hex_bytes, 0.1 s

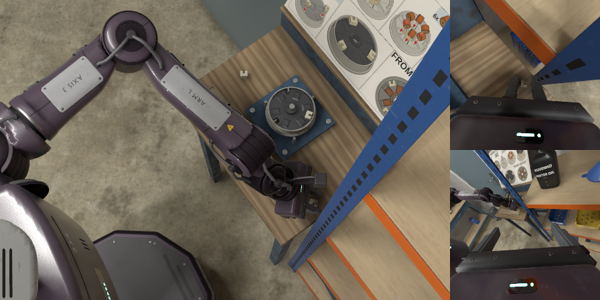R 106 975 -169, 14 51 85, 81 43 -39, 110. L 140 1256 241, 56 83 -10, -18 0 -98, 26. Base. Camera 1291, -4 96 28, 100 4 0

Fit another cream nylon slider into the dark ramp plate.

8008008008008008000007F880580A800800800F15800800800
